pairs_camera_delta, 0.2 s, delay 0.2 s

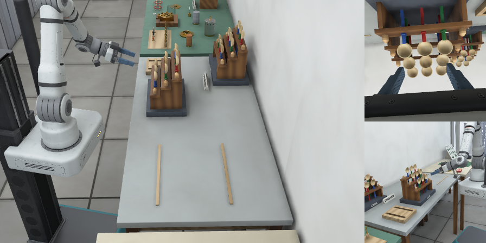R -235 -292 1860, 92 29 27, -5 -60 80, 80. Base. Camera 1969, 0 -80 -60

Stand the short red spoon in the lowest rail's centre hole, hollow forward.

done
